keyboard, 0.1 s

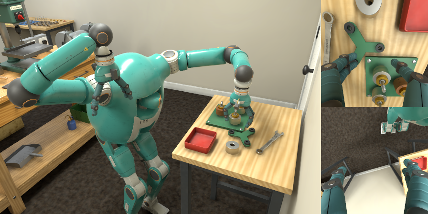R -191 430 789, 0 100 0, 68 0 73, 126, tips 0 -75 146, 12 74 147, -12 74 147. L 317 666 995, -1 100 2, -87 -2 49, 77, tips 0 47 146, 12 -47 147, -12 -48 147. Base. Camera 1591, -3 50 87, 100 5 0

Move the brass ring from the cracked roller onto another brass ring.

L> a4 r10 w19 x12 index 0 3 -5 middle 0 3 -4
